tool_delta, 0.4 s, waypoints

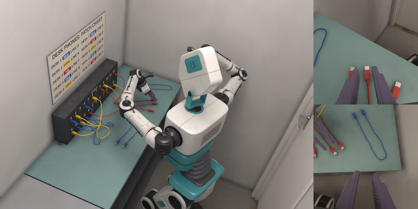R 328 1258 1732, -34 91 22, 53 0 85, 28. L 147 1410 1660, 54 82 19, 34 0 -94, 28. Camera 1472, 8 66 75, 99 -12 0

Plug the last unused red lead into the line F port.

R500500500 L478501540496500506500
